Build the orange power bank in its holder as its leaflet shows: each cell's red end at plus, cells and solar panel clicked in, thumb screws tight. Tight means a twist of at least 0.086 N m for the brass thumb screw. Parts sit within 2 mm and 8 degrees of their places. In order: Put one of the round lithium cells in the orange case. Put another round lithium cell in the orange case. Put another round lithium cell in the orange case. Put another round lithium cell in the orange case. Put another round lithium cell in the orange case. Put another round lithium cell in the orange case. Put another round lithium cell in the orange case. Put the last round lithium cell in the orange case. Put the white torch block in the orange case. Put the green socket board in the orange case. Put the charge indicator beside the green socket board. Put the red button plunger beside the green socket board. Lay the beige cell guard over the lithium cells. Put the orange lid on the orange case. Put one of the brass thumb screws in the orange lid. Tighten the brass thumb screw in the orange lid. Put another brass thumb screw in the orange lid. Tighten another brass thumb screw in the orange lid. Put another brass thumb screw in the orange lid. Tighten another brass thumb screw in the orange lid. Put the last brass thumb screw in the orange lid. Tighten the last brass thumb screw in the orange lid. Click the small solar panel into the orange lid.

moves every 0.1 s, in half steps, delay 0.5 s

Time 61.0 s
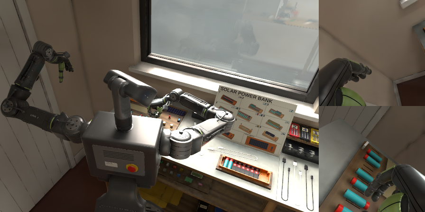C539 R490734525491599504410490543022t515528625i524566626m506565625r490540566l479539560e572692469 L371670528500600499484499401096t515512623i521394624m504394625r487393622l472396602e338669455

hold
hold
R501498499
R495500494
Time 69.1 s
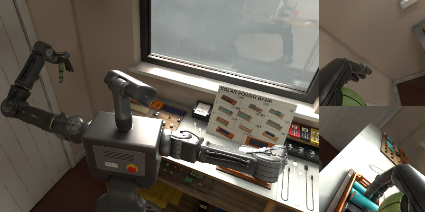C539 R601743440477595519412471538013t515532624i523561626m507561625r490542556l478542551e593668379 L372669527500600499484499401096t515512623i521394624m504394625r487393622l472396602e338669455

R501504507485500508500
R500500506490500506500
hold
R500498500
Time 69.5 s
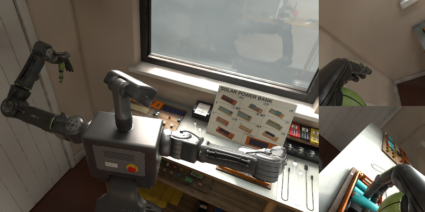C539 R601745440477595519412471539013t515532624i523561626m507561625r490542556l478542551e594668379 L372669527500600499484499401096t515512623i521394624m504394625r487393622l472396602e338669455

hold
Rt501511497i500495499m499495498
Rt500504499i500498499m500498499
Rt500499500i500501500m500501500
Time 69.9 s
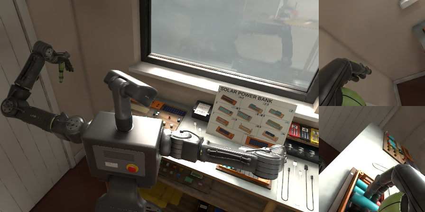C539 R601745440473596512414471541013t515532624i523561626m507561625r490542556l478542551e595669382 L372669527500600499484499401096t515512623i521394624m504394625r487393622l472396602e338669455

Rt500497500i499503500m500503500
Rt500496500i499504500m500504500
hold
Rt500498500i500502500r500498502l500499502
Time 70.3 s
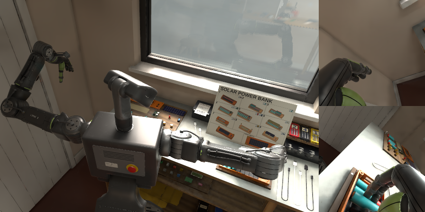C539 R602745440473596512414471541014t515532625i524561626m506561625r490542556l478542551e595669382 L372669527500600499484499401096t515512623i521394624m504394625r487393622l472396602e338669455

Rr500498506l500499503
hold
Rl501498504
R499496501499500499500r500500502
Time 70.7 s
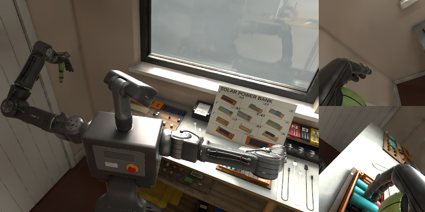C539 R601745440473596512414471541021t515528625i523565626m507565625r490542556l478542551e595669382 L372669527500600499484499401096t515512623i521394624m504394625r487393622l472396602e338669455

R497482503494500490500r500500502l501499503
R499470501489500478500t500501500r500500502
R506472498489502472500r500500502l500500502
R512484492489502472500r500500502l500500502
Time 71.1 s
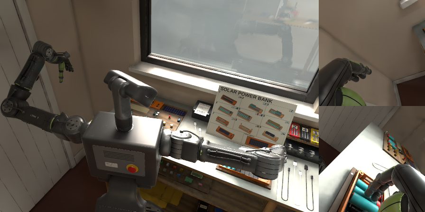C539 R602745440473596512414471541022t515528625i523565626m507565626r490540562l478540555e595669382 L372669527500600499484499401096t515512623i521394624m504394625r487393622l472396602e338669455

R510496494487500474500r500500502
R506504498489500478500
R503514500494500487500
R501520501
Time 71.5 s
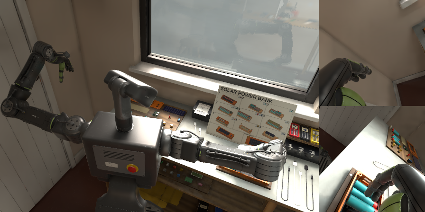C539 R602741440487599506411485543022t515528625i523565626m507565626r490540564l479539558e593666378 L372669527500600499484499401096t515512623i521394624m504394625r487393622l472396602e338669455

R500522503
R500524500i501500500
R501518499
R504510499i501501500
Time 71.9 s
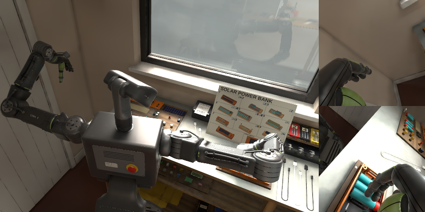C539 R605742439502600499410503543022t515529625i523565626m507565626r490540566l479539559e592663376 L372669527500600499484499401096t515512623i521394624m504394625r487393622l472396602e338669455

R504490499m499502501
R504472499i501502500
R500472500i500501500
R499486501
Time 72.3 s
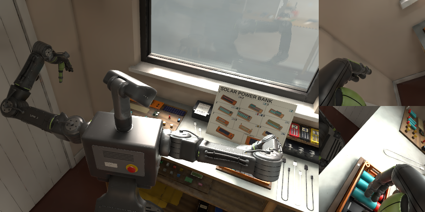C539 R604744439502600499410502543020t515529625i523564625m507564624r490540566l479539559e592664377 L371669527500600499484499401096t515512623i521394624m504394625r487393622l472396602e338669455

Ri499499500m501500500
hold
R499496501
R491480508
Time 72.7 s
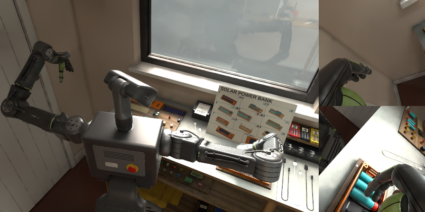C539 R605741439503600499410503543022t515529625i524566625m506566625r490540566l479539559e591663376 L372669527500600499484499401096t515512623i521394624m504394625r487393622l472396602e338669455

R476464518500500503500
R449466542
R424480562501500501500
R408492577503500503500
R403496578502500506500
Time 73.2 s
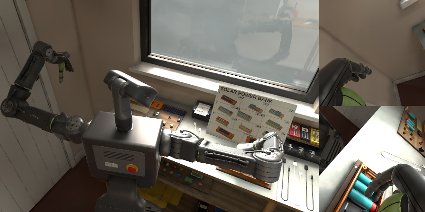C539 R604740439503600499410503543022t515529625i523565625m507566625r490540566l479539559e591662375 L372669527500600499484499401096t515512623i521394624m504394625r487393622l472396602e338669455

R400498580
R400498580503502503500
R402498579504502504500
R400498580502500506500
